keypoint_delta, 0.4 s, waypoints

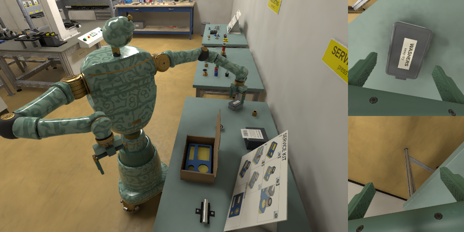R -278 662 509, 12 98 -18, 83 0 56, 110. L 431 773 1157, 0 100 -2, 57 -1 -82, 94. Base. Camera 853, -2 62 78, 100 4 0

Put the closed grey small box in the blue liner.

R500500500 L502546501500500500500500500 B500500500
